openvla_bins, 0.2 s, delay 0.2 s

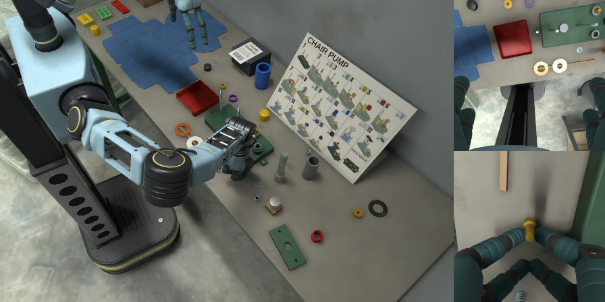R 35 69 1109, 0 55 83, 72 -58 39, 6, tips 19 -11 131, 19 12 131, -19 6 131, -19 -6 131. L -107 -344 980, 0 55 83, 48 73 -48, 112, tips 19 66 131, 19 -66 131, -19 -66 131, -19 66 131. Base. Camera 999, 0 -55 -83

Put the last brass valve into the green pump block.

128 124 122 128 129 130 0 128 128 128 128 128 128 128 128 128 128 129 128 128 128 128 128 128 128 255 128 128 128 128 128 128 128 128 128 128 128 128 128 128 128
